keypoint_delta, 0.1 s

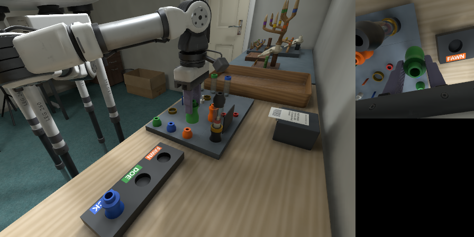R 34 235 437, 1 100 0, -53 0 -85, 36. Camera 387, -2 54 84, 100 4 0

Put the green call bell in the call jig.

R464504460495500491505500508
